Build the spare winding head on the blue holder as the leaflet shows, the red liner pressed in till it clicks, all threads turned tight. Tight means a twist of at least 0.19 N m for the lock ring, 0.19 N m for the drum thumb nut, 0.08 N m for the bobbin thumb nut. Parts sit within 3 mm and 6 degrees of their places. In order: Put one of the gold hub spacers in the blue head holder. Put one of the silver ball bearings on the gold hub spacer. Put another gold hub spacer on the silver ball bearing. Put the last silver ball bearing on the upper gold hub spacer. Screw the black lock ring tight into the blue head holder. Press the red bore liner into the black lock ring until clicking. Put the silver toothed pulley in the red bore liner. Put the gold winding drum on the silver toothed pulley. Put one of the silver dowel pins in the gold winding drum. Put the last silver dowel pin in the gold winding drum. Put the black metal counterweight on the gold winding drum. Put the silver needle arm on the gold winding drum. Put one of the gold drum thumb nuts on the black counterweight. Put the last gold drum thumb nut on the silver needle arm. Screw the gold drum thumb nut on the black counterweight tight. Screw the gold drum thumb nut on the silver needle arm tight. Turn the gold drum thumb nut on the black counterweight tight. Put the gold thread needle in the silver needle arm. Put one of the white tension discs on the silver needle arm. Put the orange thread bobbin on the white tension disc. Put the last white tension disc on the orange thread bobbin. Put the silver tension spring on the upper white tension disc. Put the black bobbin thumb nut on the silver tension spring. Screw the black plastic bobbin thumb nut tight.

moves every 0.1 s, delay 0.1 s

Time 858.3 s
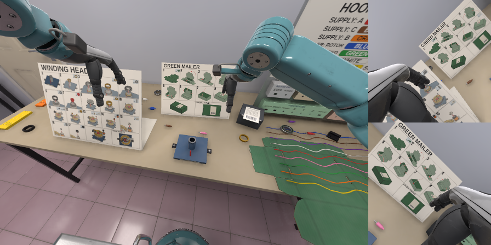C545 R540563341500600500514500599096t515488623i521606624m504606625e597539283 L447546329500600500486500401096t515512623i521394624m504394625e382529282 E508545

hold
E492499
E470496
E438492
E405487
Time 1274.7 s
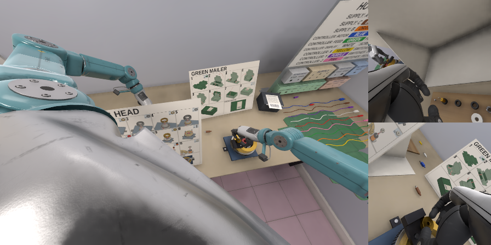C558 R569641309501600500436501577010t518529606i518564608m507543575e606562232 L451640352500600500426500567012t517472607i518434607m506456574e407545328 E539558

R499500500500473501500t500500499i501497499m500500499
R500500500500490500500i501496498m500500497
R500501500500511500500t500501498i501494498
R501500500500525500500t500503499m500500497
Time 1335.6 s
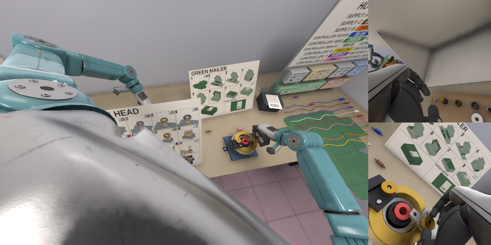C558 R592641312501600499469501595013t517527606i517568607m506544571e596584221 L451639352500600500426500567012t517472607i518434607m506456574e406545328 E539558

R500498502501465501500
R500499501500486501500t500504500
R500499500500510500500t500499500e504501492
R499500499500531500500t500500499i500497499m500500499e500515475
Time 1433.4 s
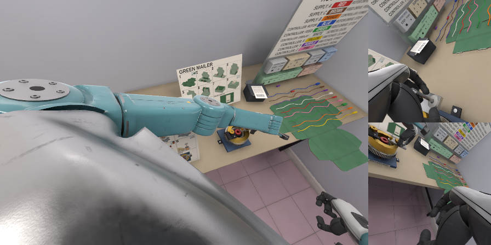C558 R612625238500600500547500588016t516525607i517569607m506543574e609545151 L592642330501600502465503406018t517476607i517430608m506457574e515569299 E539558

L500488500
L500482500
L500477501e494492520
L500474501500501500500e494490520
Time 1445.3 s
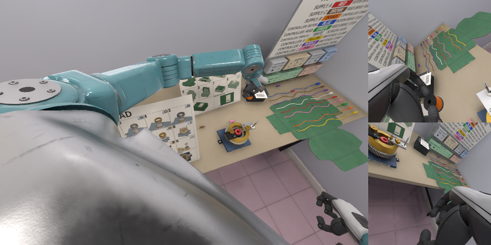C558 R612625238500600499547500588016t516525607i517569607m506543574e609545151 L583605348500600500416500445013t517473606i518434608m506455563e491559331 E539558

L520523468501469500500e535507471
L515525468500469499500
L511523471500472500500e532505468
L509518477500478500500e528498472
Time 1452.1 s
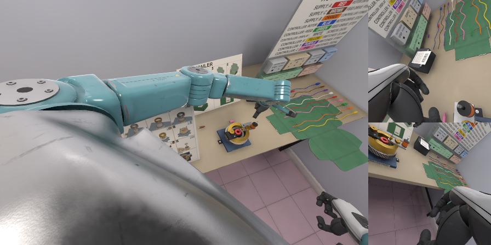C558 R612625238500600500547500588016t516525607i517569607m506543574e609545151 L588617342492599494447491416018t516476606i517430607m506456575e505556322 E539558

L481465536500505499500
L477470533500509499500
L468479527499514498500e458492530
L460488522499520498500e447497530
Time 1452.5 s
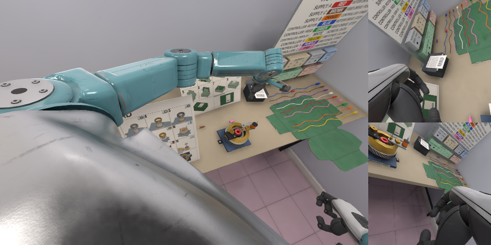C558 R612625238500600500547500588016t516525607i517569607m506543574e608545151 L580604357493600495438492422019t516477606i517430608m506456575e492551333 E539558

L452498516499526498500e438502527
L447505512499530498500e434506520
L444508510498531498500e435505513
L444509509498532498500e441502507
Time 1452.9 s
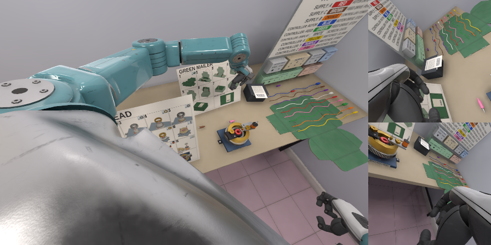C558 R612625238500600500547500588016t516525607i517569607m506543574e609545151 L559603363495600497413494451019t516477606i517430608m506456575e466552342 E539558

L444509508499532498500
L445510508499530498500
L445512505499526499500
L446515501499521499500
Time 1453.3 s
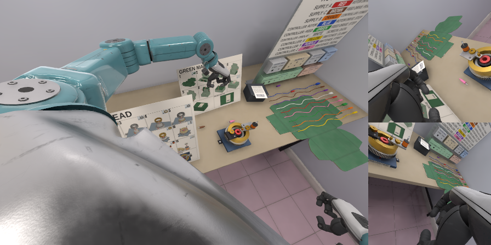C558 R612625238500600500547500588016t516525607i517569607m506543574e609545151 L536606367496600498400496493019t516477606i517430608m506456575e445553343 E539558

L447519495499515499500
L448522491499510500500
L448523489499507500500
L449524488499506500500
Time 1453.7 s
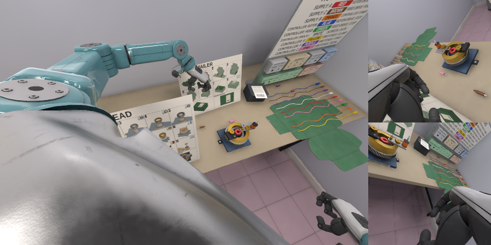C558 R612625238500600500547500588016t516525607i517569607m506543574e609545151 L514614365497600499401498513019t516477606i517430608m506456575e428554338 E539558

L449524488500506500500
L450524488500505500500
L450523488500505500500
L449523488500505500500
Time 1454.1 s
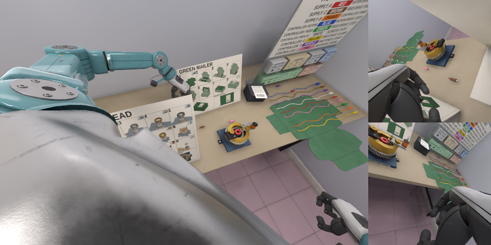C558 R612625238500600500547500588016t516525607i517569607m506543574e609545151 L493624360498600499402498521019t516477606i517430608m506456575e413551331 E539558

L449523488500505500500
L449524488499506500500
L449524488500506500500
L449523488500506500500
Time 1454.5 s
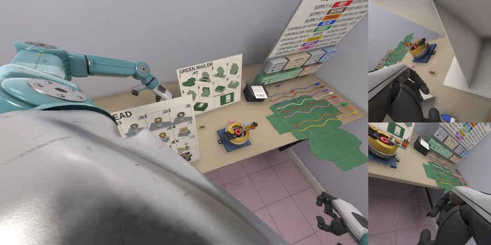C558 R612625238500600500547500588016t516525607i517569607m506543574e609545151 L471634355498600499404499529019t516477606i517430608m506456575e405546326 E539558

L450523488500505499500
L450524488500505499500
L449524488501506500500
L450523488501506500500
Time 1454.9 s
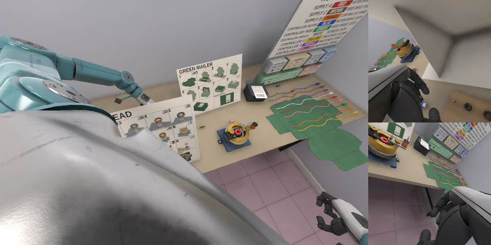C558 R612625238500600500547500588016t516525607i517569607m506543574e609545151 L450644350500600499406500535019t516477606i517430608m506456575e401544323 E539558

L455520489500505500500
L462518490500504500500
L473513493500503500500
L482508496500502500500
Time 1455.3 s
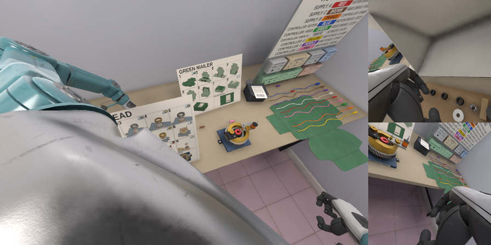C558 R612625238500600500547500588016t516525607i517569607m506543574e609545151 L432652346500600500409500542019t516477606i517430608m506456575e400546322 E539558

L491504498
hold
hold
hold
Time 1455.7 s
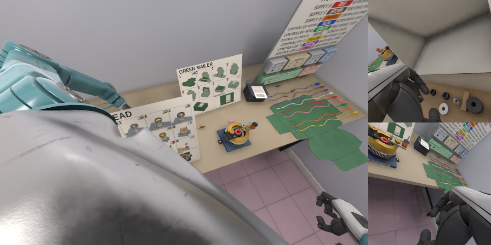C558 R612625238500600500547500588016t516525607i517569607m506543574e609545151 L429653345500600500410500543019t516477606i517430608m506456575e400547321 E539558

L501502500
L501505500
L500509501
L500512501
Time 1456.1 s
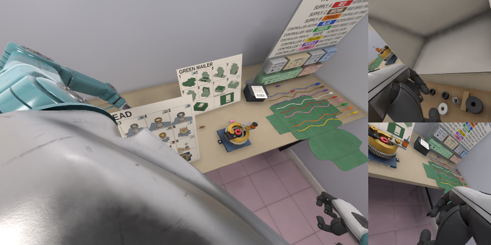C558 R612625238500600500547500588016t516525607i517569607m506543574e609545151 L429655346500600500410500543019t516477606i517430608m506456575e401549321 E539558

L501515500e507512503
L500515500e506512501
L500514501
L499513499500500501500
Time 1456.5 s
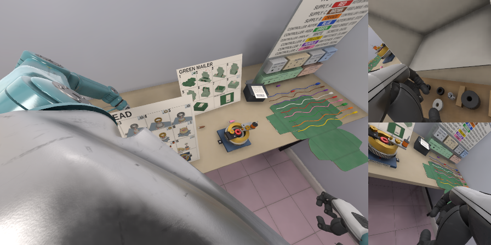C558 R612625238500600500547500588016t516525607i517569607m506543574e609545151 L429661346500600500410500543019t516477606i517430608m506456575e403554322 E539558

L500510500
L500507500
hold
hold
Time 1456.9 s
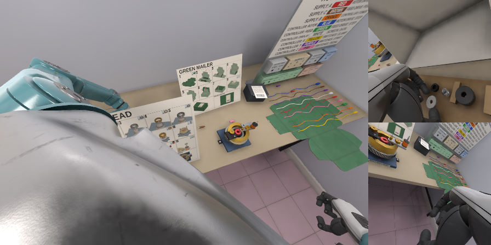C558 R612625238500600500547500588016t516525607i517569607m506543574e609545151 L429664346500600500410500543019t516477606i517430608m506456575e404557322 E539558

hold
Lt501495500i500505500
hold
Li501505500
Li501505500
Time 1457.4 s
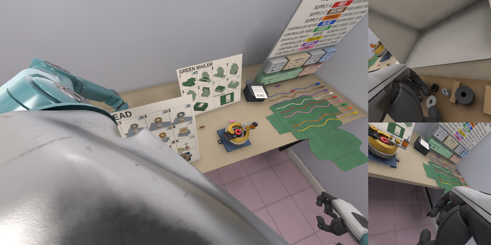C558 R612625238500600500547500588016t516525607i517569607m506543574e609545151 L429664346500600500410499543012t517472606i517434608m506456575e404557322 E539558

Lt500499500i500505500
Lt500498500i500505500
Lt500497500i500505500
Li500503500
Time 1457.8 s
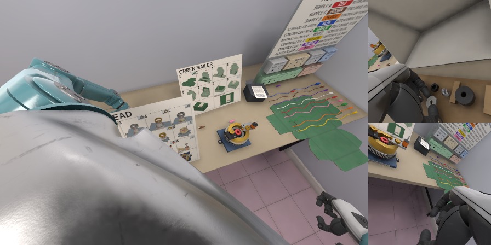C558 R612625238500600500547500588016t516525607i517569607m506543574e609545151 L429664346500600500410500543008t517471607i518439608m506456575e404557322 E539558

Lt500499499i500502499m500500499
L500501500t501497498i501504497m500500497
Lt500495497i501506496
Lt501495497m500500497
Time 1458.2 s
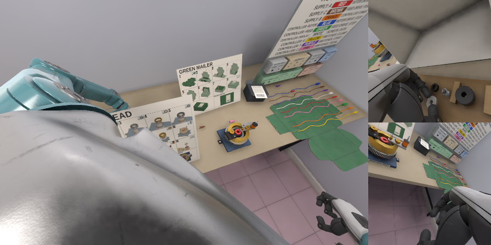C558 R612625238500600500547500588016t516525607i517569607m506543574e609545151 L429664346499600500410499543008t517470607i518439608m506456572e404557322 E539558

Li501506497m500500497
Lm500500497
Lm500500497
hold
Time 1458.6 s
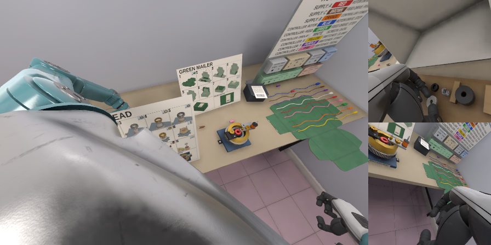C558 R612625238500600500547500588016t516525607i517569607m506543574e609545151 L429664346499600500410499543007t518470607i518439608m506456568e404557322 E539558

Lm500500497
hold
L500498499
L501495499m500500497e495497497
L501489501e493492497
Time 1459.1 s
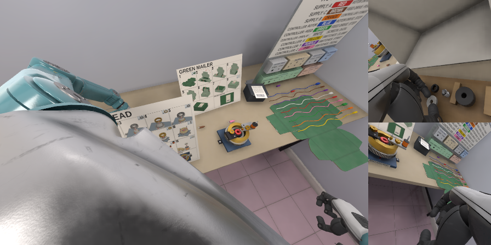C558 R612625238500600500547500588016t516525607i517569607m506543574e609545151 L429663345500600500410500543007t518470607i518439608m506456566e404556321 E539558

L503484502
L511480504m500499498
L520480505500499500500
L530480507500498500500
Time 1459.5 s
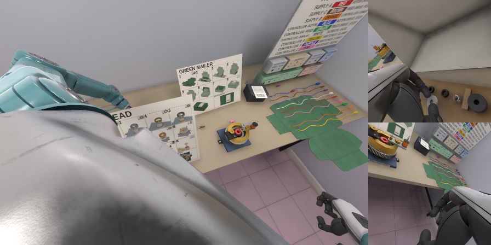C558 R612625238500600500547500588016t516525607i517569607m506543574e609544151 L433656347499600500409499542008t518470607i518439608m506455563e401550322 E539558

L538481509500497500500
L543482510500497499500
L545483510500497499500
L546483510500496499500
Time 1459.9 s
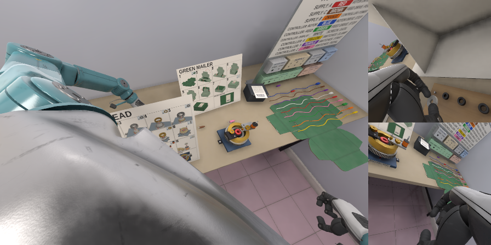C558 R612625238500600500547500588016t516525607i517569607m506543574e609544151 L450648350500600500408499538008t518469607i518439608m506455562e403548323 E539558

L546482510500496500500
L546482510500497500500
L546483510500497500500
L546483510500496499500
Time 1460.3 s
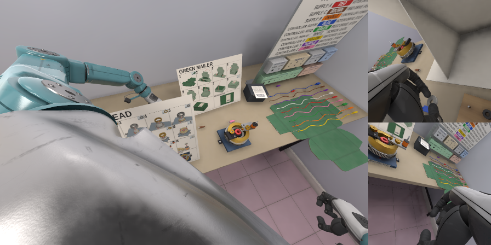C558 R612625238500600500547500588016t516525607i517569607m506543574e609545151 L470641355499600500406499534008t518469607i518439608m506455562e407551326 E539558

L546482510500496499500
L546482510500497500500
L546483510500497500500e524508514
L545483510500497500500t499497497
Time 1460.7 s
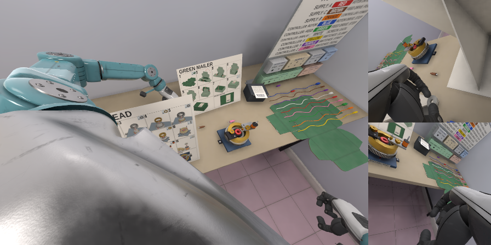C558 R612625238500600500547500588016t516525607i517569607m506543574e609545151 L489633359500600500404500529008t518469607i518439608m506455562e415555331 E539558

L545482511500497500500
L545483510500496500500
L546483510500496499500
L546483510500497499500
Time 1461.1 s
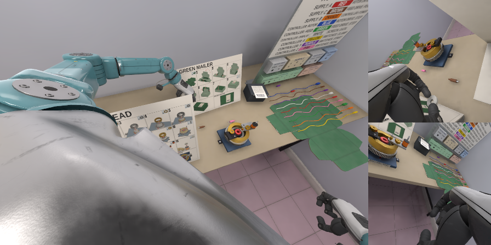C558 R612625238500600500547500588016t516525607i517569607m506543574e609545151 L509626363500600500403500524008t518469607i518439608m506455562e428559336 E539558

L546482510501497500500
L546482510501497500500
L546483509500496500500
L545484506500494500500
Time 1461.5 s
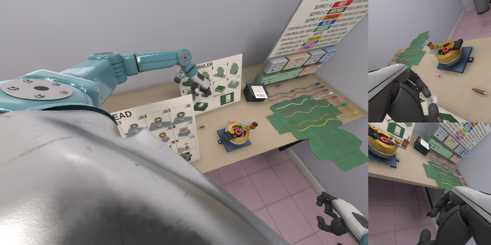C558 R612625238500600499547500588016t516525607i517569607m506543574e609545151 L528619367500600500402500520008t518469607i518439608m506455562e444560340 E539558

L545485501501492500500
L544488494501489500500e530494503
L544490487500486499500e527494502
L544491481500483499500
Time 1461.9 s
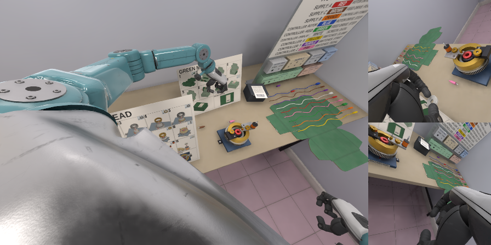C558 R612625238500600500547500588016t516525607i517569607m506543574e609545151 L547614365499600500400499504008t518469607i518439608m506455562e458558341 E539558

L544492478500482500500
L544492477501481500500
L543492476501480499500
L542494476500480499500
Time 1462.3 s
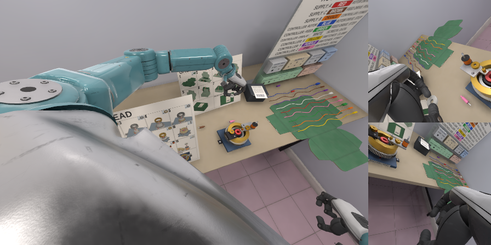C558 R612625238500600499547500588016t516525607i517569607m506543574e609545151 L565610355499600500403499477008t518469607i518439608m506455562e470558340 E539558

L541496476500479499500
L538503474500476500500
L534511472500474500500
L529519471500472500500e542506476
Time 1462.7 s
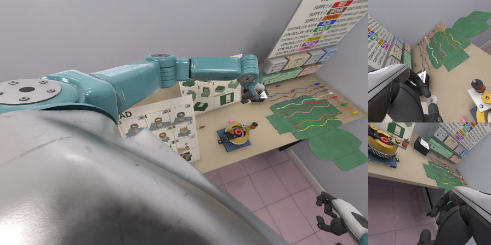C558 R612625238500600499547500588016t516525607i517569607m506543574e609545151 L581611344500600500416499446008t518469607i518439608m506455562e487560333 E539558

L526523471500470500500e542506471
L522522473501471500500e540508466
L518521475500475500500e535506466
L513516482500482499500e526501473
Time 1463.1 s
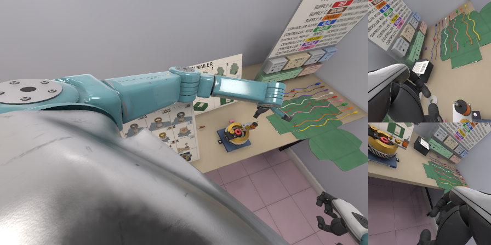C558 R612625238500600499547500588016t516525607i517569607m506543574e608545151 L591620333500600499443499418008t518469607i518439608m506455562e504562319 E539558

L508510489500489500500t498497497e517501481
L503505495501495500500e509501490
L501502498500498500500
hold
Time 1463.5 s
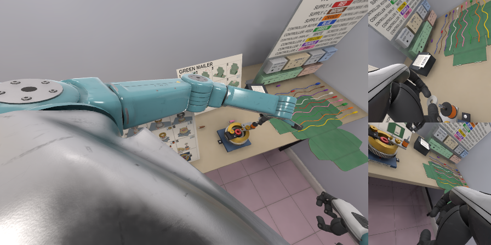C558 R612625238500600500547500588016t516525607i517569607m506543574e609545151 L593623330500600500453500412008t517469606i518438608m506455562e508563314 E539558

hold
L500502500
L499505501501500499500
L499508500501500498500
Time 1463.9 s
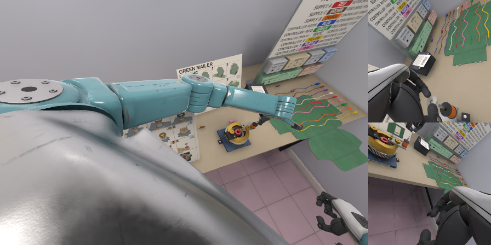C558 R612625238500600500547500588016t516525607i517569607m506543574e609545151 L593624330501600500453500412008t517469606i518438608m506455562e508563314 E539558

L499510500501500497500
L500510501
L500511501
L500512500
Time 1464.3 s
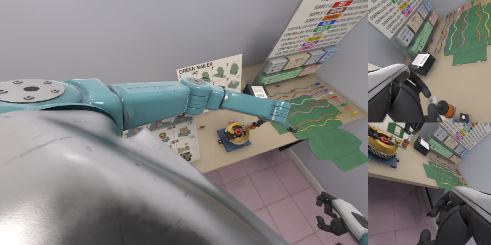C558 R612625238500600500547500588016t516525607i517569607m506543574e609545151 L593628330503600501453502412008t517469606i518438608m506455562e507566313 E539558

L500513499
L500513500
L500512500
L500509500
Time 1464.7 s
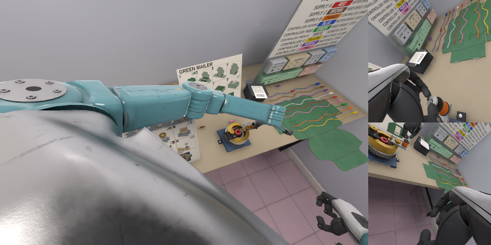C558 R612625238500600500547500588016t516525607i517569607m506543574e609545151 L593633330503600501453502412008t517469606i518438608m506455562e508568311 E539558

L500505500
hold
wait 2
Lt500498499i501503499
Lt500501500i500501500
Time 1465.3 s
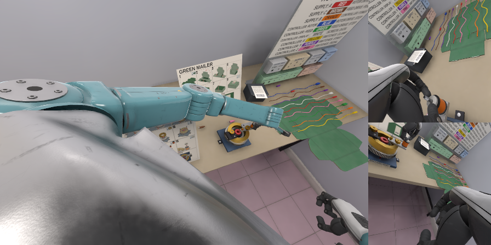C558 R612625238500600500547500588016t516525607i517569607m506543574e609545151 L593635330503600501453502412008t517469606i518438608m506455562e508568310 E539558

Li500499500
Lt500502500i500498500
Lt500503500i500497500
Lt500507501i499493499m500501505
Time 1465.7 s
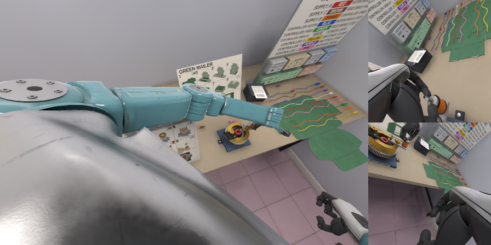C558 R612625238500600500547500588016t516525607i517569607m506543574e609545151 L593635330503600501453502412010t517471606i518437608m506455562e508568310 E539558

Lt500505500m500501506
Lm500500507
Lm500500506
Lm500500505
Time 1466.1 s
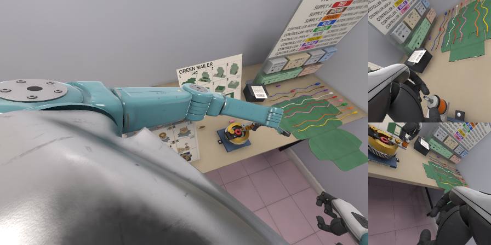C558 R612625238500600500547500588016t516525607i517569607m506543574e609545151 L593635330503600501453502412018t517476606i517431607m506456569e508568310 E539558

Lm500501504
hold
hold
L500498500m500500501
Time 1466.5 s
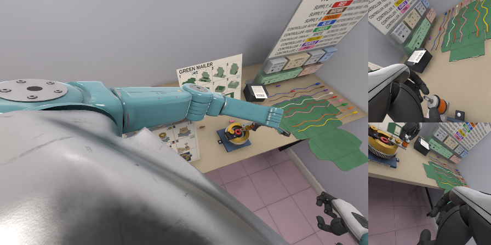C558 R612625238500600500547500588016t516525607i517569607m506543574e609545151 L593635330503600501453502412017t517476606i517431607m506457574e508568310 E539558

L500493500
L500488500
L500482502500501500500
L498477506500502500500
